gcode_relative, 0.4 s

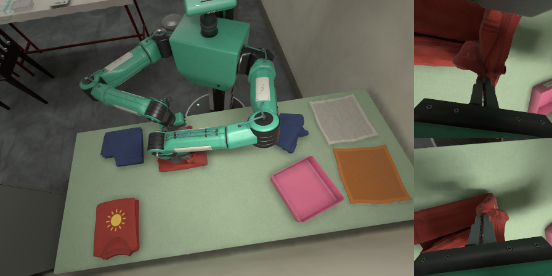R 441 -2 143, -17 31 -93, -45 82 36, 4. L 562 67 144, -17 31 -93, -44 82 36, 4. Base. Camera 759 293 947, -36 -20 -91, -35 93 -6

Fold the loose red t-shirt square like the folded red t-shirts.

T1 G91 G1 X17.2 Y-33.4 Z-16.3 A2.8 B1.9 C0.1 S0.0
T2 G91 G1 X16.4 Y-31.9 Z-16.3 A2.8 B1.5 C0.1 S0.0
